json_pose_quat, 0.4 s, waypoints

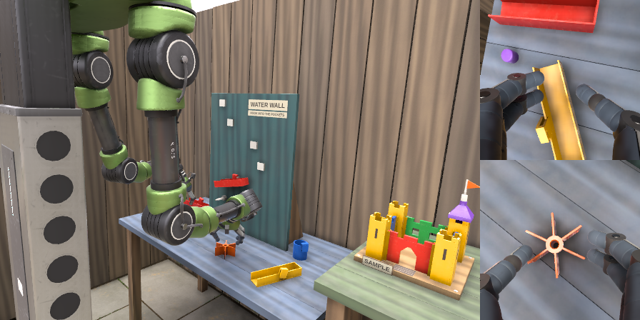R 474 -49 68, 39 36 -85, 68 -74 0, 61, tips 0 -40 146, 12 38 147, -12 38 147. L 615 399 82, 38 24 -89, 13 -97 -21, 35, tips 0 27 145, 12 -26 147, -12 -26 147. Base. Camera -308 -829 588, 72 67 -18, 69 -72 4
{"right": {"position": [0.474, -0.049, 0.068], "rotation": [0.099, -0.896, -0.350, -0.255], "gripper": 0.061, "thumb": [0.000, -0.040, 0.146], "index": [0.012, 0.038, 0.147], "middle": [-0.012, 0.038, 0.147]}, "left": {"position": [0.615, 0.399, 0.082], "rotation": [0.116, -0.972, -0.042, -0.200], "gripper": 0.035, "thumb": [0.000, 0.027, 0.145], "index": [0.012, -0.026, 0.147], "middle": [-0.012, -0.026, 0.147]}, "base": [0.000, 0.000, 0.000]}

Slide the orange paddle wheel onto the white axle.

{"right": {"thumb": [0.000, -0.039, 0.146], "index": [0.012, 0.039, 0.147]}, "left": {"position": [0.637, 0.493, 0.066], "rotation": [0.072, -0.936, -0.276, -0.205], "gripper": 0.036, "middle": [-0.012, -0.026, 0.146]}}
